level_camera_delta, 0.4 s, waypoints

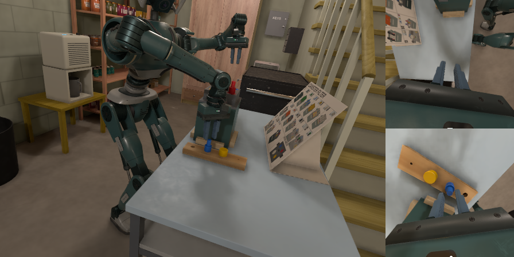R 109 344 762, 1 100 0, -90 1 -44, 27. L 245 117 1260, 5 98 -20, -85 15 51, 22. Base. Camera 433, 5 39 92, 99 -13 0

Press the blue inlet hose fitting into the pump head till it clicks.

R500524500499499500500 L500500499 B500500500
